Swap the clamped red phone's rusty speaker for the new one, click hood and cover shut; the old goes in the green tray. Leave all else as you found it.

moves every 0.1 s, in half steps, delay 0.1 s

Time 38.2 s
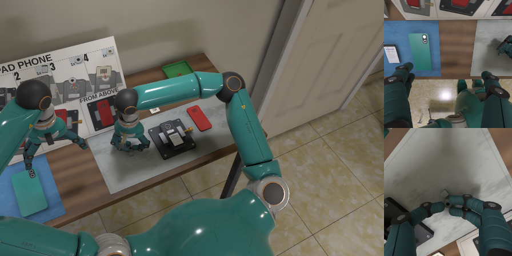C553 R476747409500600500401500515006t500486629i512509631m488509631e548689428 L430712377500600499591500542126t500575645i512426647m488426647e402688318

R526448519502486501500e530480500
R554470538500466500500e557494517
R575488551500452500500e575508529
R581498557500450500500e585518532
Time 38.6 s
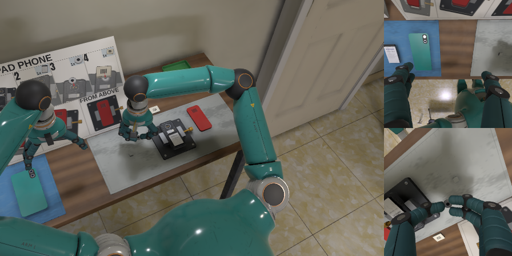C553 R486738416499600500400499493006t500486629i512509631m488509631e560686430 L430712377500600499591500542126t500575645i512426647m488426647e402689318

R579500556500452500500e581522527
R576500552501454498500e575520520
R564504546501460498500e563518514
R546508534500470500500e546512507
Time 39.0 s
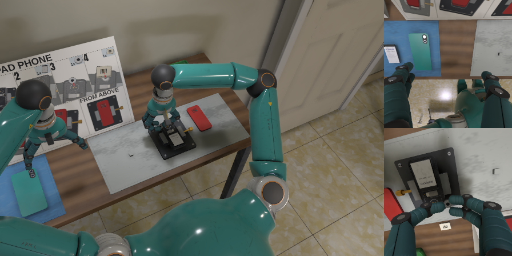C553 R501738427499600500407499463006t500486629i512509631m488509631e573690434 L430712377500600499591500542126t500575645i512426647m488426647e402688318

R528508520501482498500e528508504
Re510506503
hold
hold
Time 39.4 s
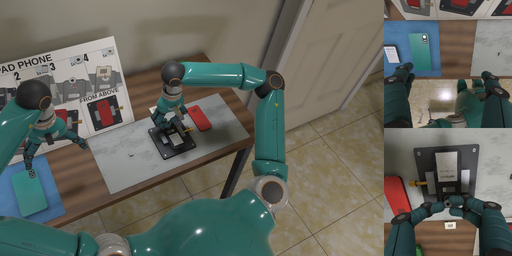C553 R506740430500600501412500453006t500486629i512509631m488509631e580692436 L430712377500600499591500542126t500575645i512426647m488426647e402688318

R500502500
hold
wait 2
R497506501498500499500
R497514501
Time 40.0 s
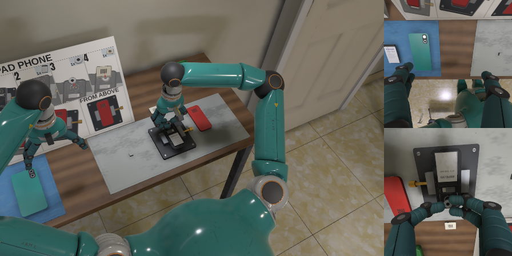C553 R506740430500600501412500453006t500486629i512509631m488509631e580692436 L430712377500600499591500542126t500575645i512426647m488426647e402688318

R498514499
R500510500499500502500
R500508500
R500508500
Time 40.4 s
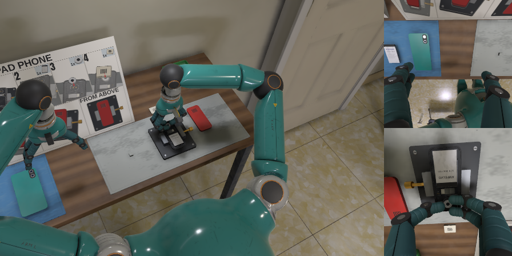C553 R506743430500600500412499453006t500486629i512509631m488509631e580693436 L430712377500600499591500542126t500575645i512426647m488426647e402688318

R500506500
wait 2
Rt500501500i500498499m500499500
R500500500t500499500i500499500m500499500
Rt500498500i500502500m500502500
Rt500497500i500503500m500503500
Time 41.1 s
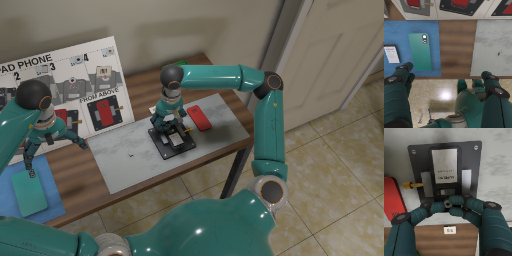C553 R506743430500600499412499453007t500485629i512509631m488509631e580694437 L430712377500600499591500542126t500575645i512426647m488426647e402688318

Rt500496500i500505500m500505500
Rt500491500i500512500m500512500
Rt500489501i500514500m500514500
Rt500492501
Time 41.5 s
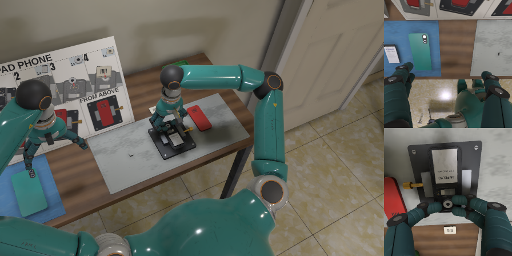C553 R506743430500600499412499453025t500477630i512519631m488519631e580694437 L430712377500600499591500542126t500575645i512426647m488426647e402688318

hold
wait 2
Rt500499500
Rt500500499
hold
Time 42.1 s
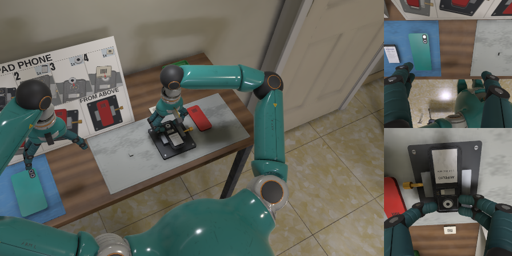C553 R506743430500600499412499453035t500473630i512526631m488525631e580694437 L430712377500600499591500542126t500575645i512426647m488426647e402688318

R500494500
R500482500
R493476512
R481478535
R469484558e467496498
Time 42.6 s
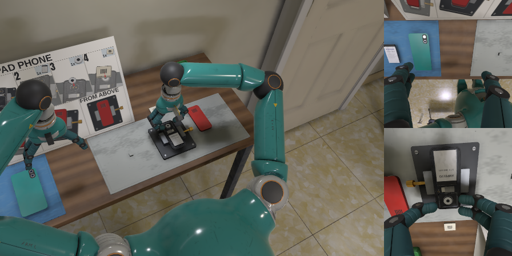C553 R505740432500600499412499453035t500473629i512526631m488525631e578693436 L430712377500600499591501542126t500575645i512426647m488426647e402688318

R459494576e455502499
R456504578e450510500
R459516576e449518502
R470526556
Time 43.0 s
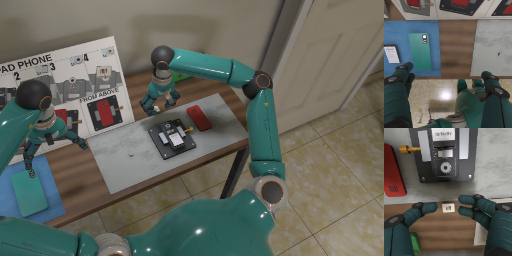C553 R497739446500600499412499453035t500473629i512526631m488525631e570694436 L430712377500600499591501542126t500575645i512426647m488426647e402689318

R485538528
R495532509
hold
R500502500
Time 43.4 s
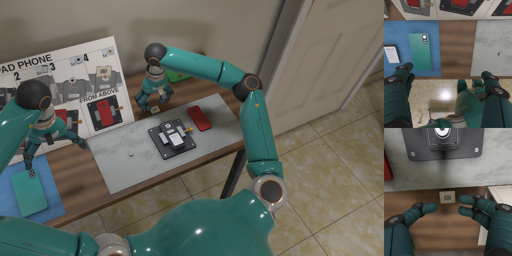C553 R493745454500600499412500453035t500473629i512526631m488525631e565698437 L430712377500600499591500542126t500575645i512426647m488426647e402689318

hold
hold
hold
R501514498
R503526499500498500500
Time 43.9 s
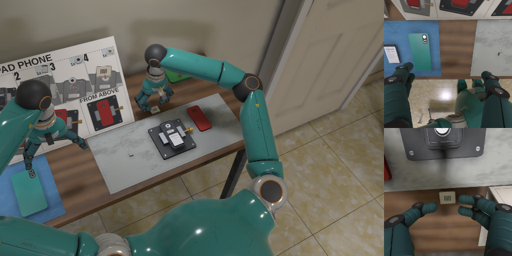C553 R493746454500600499412500453035t500473629i512526631m488525631e565698437 L430712377500600499591500542126t500575645i512426647m488426647e402689318

R503530499
R500524500
R500514500
hold
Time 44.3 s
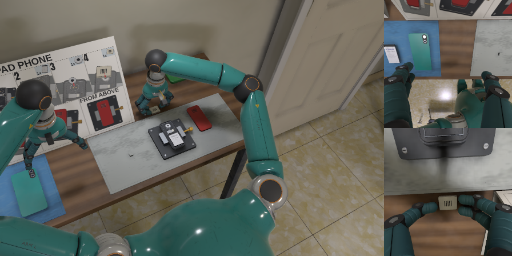C553 R493751454500600499412500452035t500473629i512526631m488525631e566701438 L430712377500600499591500542126t500575645i512426647m488426647e402689318

hold
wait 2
Rt500505501i500495500m500495500
hold
Rt500505500i500495500m500495500
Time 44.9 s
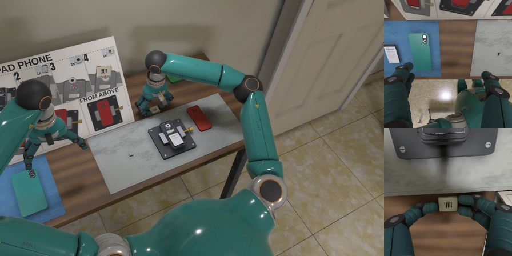C553 R493752453500600499412500452031t500475630i512524631m488523631e566701438 L430712377500600499591500542126t500575645i512426647m488426647e402689318

Rt500500499i500495500m500498500
Ri500498499m500498499
Rt500502498m500498499
hold
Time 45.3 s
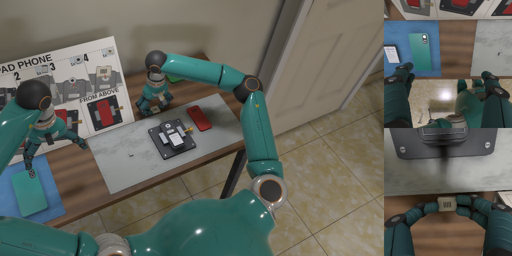C553 R493752453500600499412500452028t500476630i512521631m488521631e566701438 L430712377500600499591500542126t500575645i512426647m488426647e402689318

Rt500505498i500497499m500497499
Rm500496499
Rt500505498i500496498m500495498
Rt500506497i500495498
Rt500507497m500494498
hold
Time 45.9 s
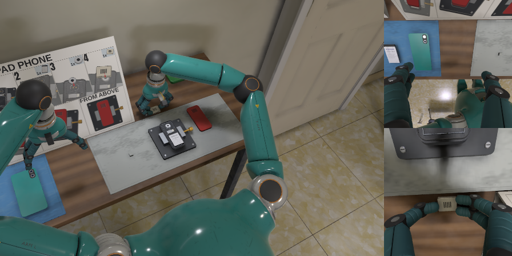C553 R493752453500600499412500452028t500476630i512521631m488521631e566701438 L430712377500600499591500542126t500575645i512426647m488426647e402689318

hold
R500498500
R500494500
R500486500
R500476500
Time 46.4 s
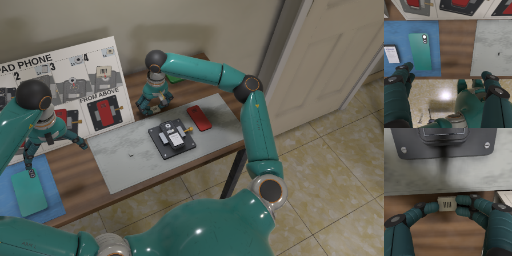C553 R494751454500600499412500452028t500476630i512521631m488521631e566701438 L430712377500600499591500542126t500575645i512426647m488426647e402689318

R501462498e499474490
R504444493e499470488
R515444472e516472491
R532468440e539478496
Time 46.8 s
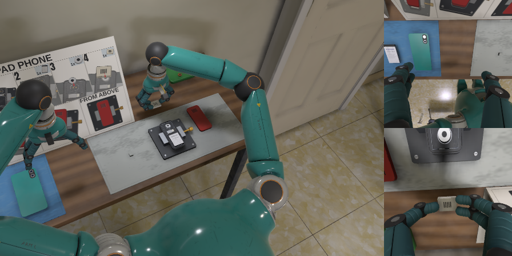C553 R494741452500600500412500452028t500476630i512521631m488521631e566696437 L430712377500600499591500542126t500575645i512426647m488426647e402688318

R544488419e554482497
R546498418501502498500
R538502430
R526510448
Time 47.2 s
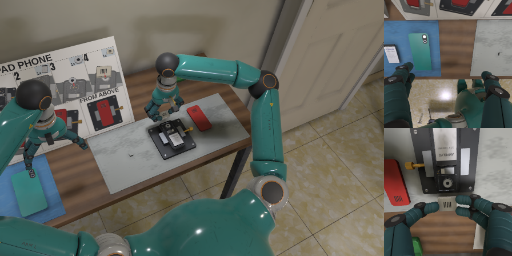C553 R504738434500600501412500453027t500476630i512521631m488521631e578692436 L430712377500600499591500542126t500575645i512426647m488426647e402689318

R517512468
hold
hold
hold
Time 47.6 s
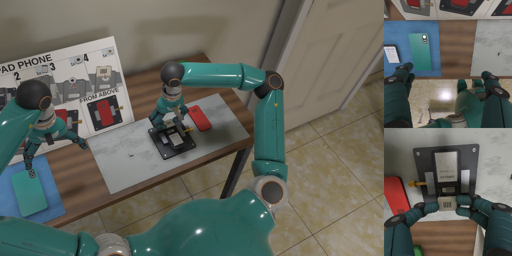C553 R506740430500600500412500453027t500476630i512521631m488521631e580692436 L430712377500600499591500542126t500575645i512426647m488426647e402689318

hold
hold
R497508496
R496516495500498500500
R496516498
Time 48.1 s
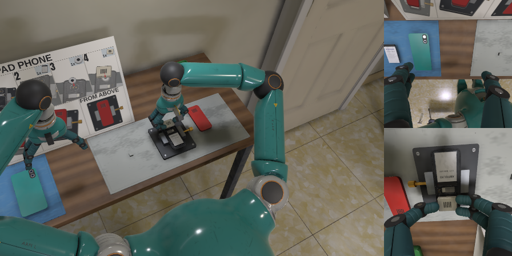C553 R506741430500600500412500453027t500476630i512521631m488521631e579693436 L430712377500600499591500542126t500575645i512426647m488426647e402689318

R500512500
R500510500
R500512500
R500516500
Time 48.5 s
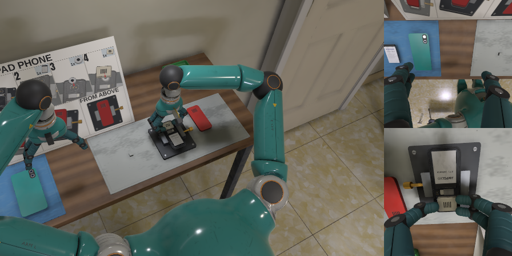C553 R505743430500600500412500452027t500476630i512521630m488520631e579694437 L430712377500600499591500542126t500575645i512426647m488426647e402689318

R500518500
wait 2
R500510500
R500504500
R500500500e502492496
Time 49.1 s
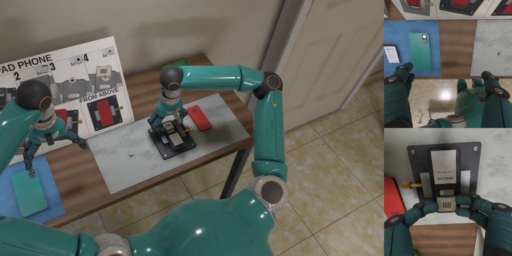C553 R505743430500600501412500452028t500475629i512520630m488520630e579694437 L430712377500600499591501542126t500575645i512426647m488426647e402689318

R500496500
R500494500
hold
hold
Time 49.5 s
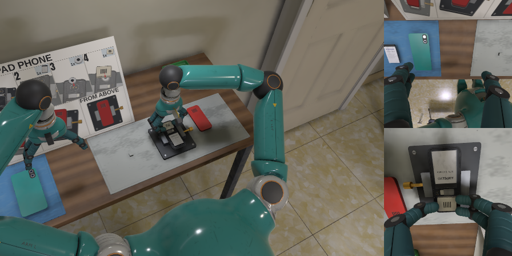C553 R505743430500600500412500452027t500476630i512520631m488520631e579693436 L430712377500600499591500542126t500575645i512426647m488426647e402689318

Rt500504498i500498499m500497498
Rt500500499i500500499m500500499
Rt500498500i500502500m500502500
Rt500497500i500503500m500503500
Rt500495500i500506500m500506500
R500500500t500491500i500510500m500511500
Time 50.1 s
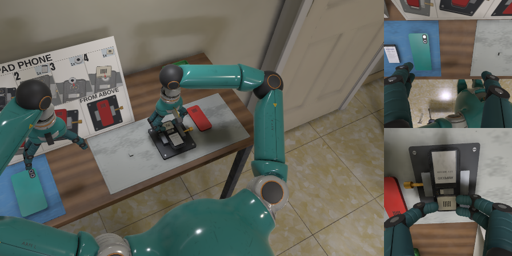C553 R505742430500600500412500452030t500475630i512522630m488521631e579693436 L430712377500600499591500542126t500575645i512426647m488426647e402689318

Rt500493500i500509500m500509500
hold
R502494501t500499500
R504482502
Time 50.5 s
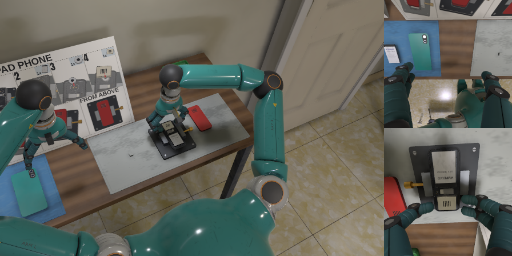C553 R505742430500600500412500452047t500467630i512531631m488531631e579693436 L430712377500600499591500542126t500575645i512426647m488426647e402689318

R519476510
R547484527
R570492542
R584498550e581512493
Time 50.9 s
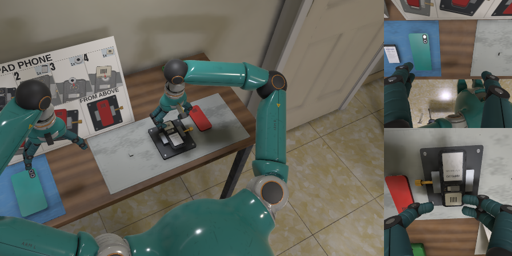C553 R510738433500600500412500452048t500467630i512532631m488532631e584692436 L430712377500600499591500542126t500575645i512426647m488426647e402689318

R588502552e584512488
R584506550500500500500e577518487
R567518540e560520489
R538534523e535516494
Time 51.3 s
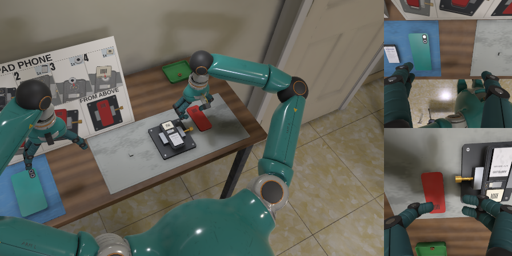C553 R529738444500600500412500452048t500467630i512532631m488532631e601696434 L430712377500600499591500542126t500575645i512426647m488426647e402688318

R514532508
R504516502
hold
R498500499
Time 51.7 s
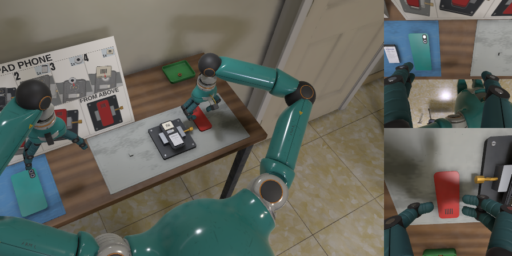C553 R534744447500600500412500452048t500467630i512532631m488532631e606698433 L430712377500600499591500542126t500575645i512426647m488426647e402689318

hold
hold
R500500500
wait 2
R500514500
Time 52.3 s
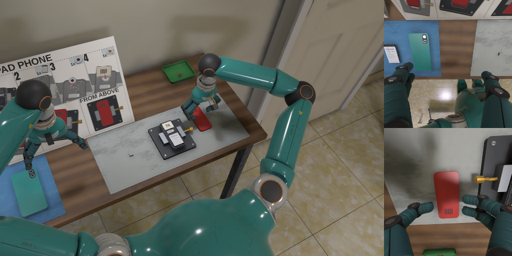C553 R534744447500600500412500452048t500467630i512532631m488532631e606698433 L430712377500600499591500542126t500575645i512426647m488426647e402688318

R502528501
R502532501
R500526500
R500514500
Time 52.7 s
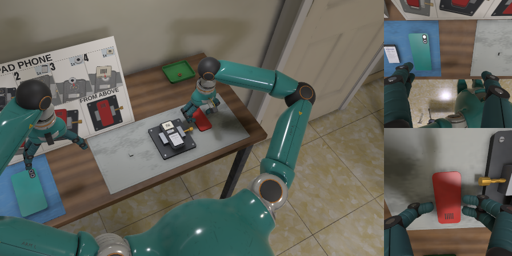C553 R534749447500600500412500452048t500467630i512532631m488532631e607700433 L430712377500600499591500542126t500575645i512426647m488426647e402688318

hold
hold
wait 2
Rt500505500i500495500m500495500
hold
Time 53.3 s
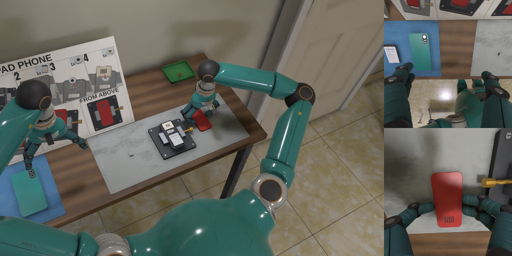C553 R534750447500600500412500452047t500467630i512531631m488531631e607701434 L430712377500600499591500542126t500575645i512426647m488426647e402688318

Ri500495500m500495500
R500502500t500502499i500499500m500499500
Rt500505498i500498499m500498499
hold
R500502500
R500500500i500497499m500497499
R500498500t500506498
R498494499
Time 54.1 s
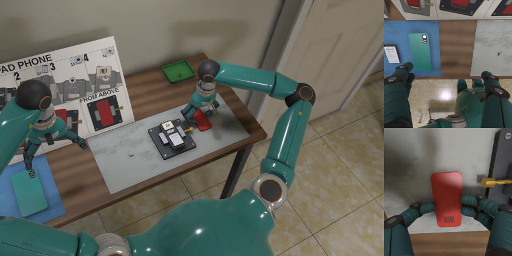C553 R534750447500600500412500452043t500469630i512529631m488529631e607701434 L430712377500600499591500542126t500575645i512426647m488426647e402688318

R498488499t500507498i500495499m500495499
R500480500
R498466499
R496448495t500508497i500494498m500493498
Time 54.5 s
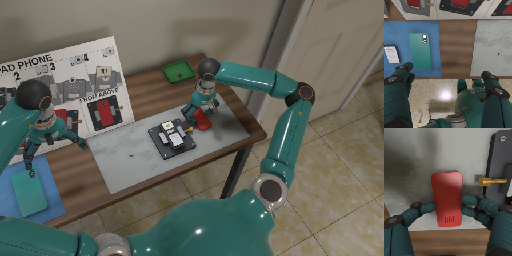C553 R534748447500600500412500452043t500470630i512530631m488530631e607700433 L430712377500600499591500542126t500575645i512426647m488426647e402688318

R481450481
R457468457e462474502
R441486441
R435496435
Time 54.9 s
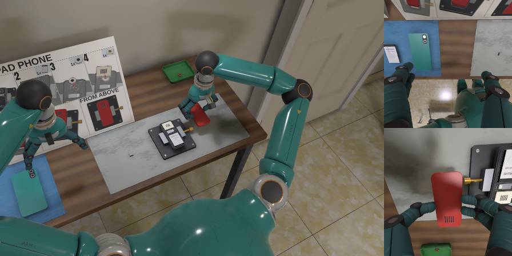C553 R529739442500600500412500452043t500470630i512530631m488530631e602696434 L430712377500600499591501542126t500575645i512426647m488426647e402689318

R435500435
R438500437
R449502447e448482499
R464508462500502500500
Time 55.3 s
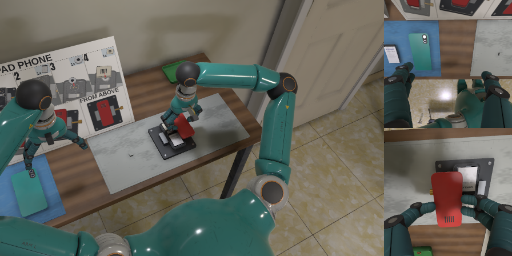C553 R515738428500600500412500452043t500470630i512530631m488530631e589692435 L430712377500600499591501542126t500575645i512426647m488426647e402689318

R479508480
R490504493
hold
hold
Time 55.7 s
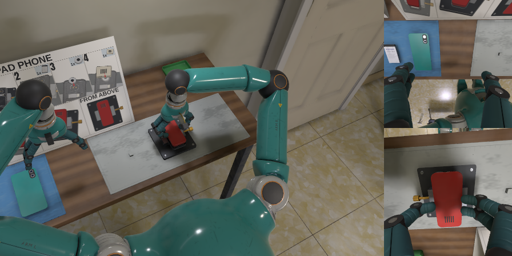C553 R510739423500600501412500453043t500470630i512530631m488530631e583690435 L430712377500600499591501542126t500575645i512426647m488426647e402688318

hold
hold
R503508499
R503516499
R502516501
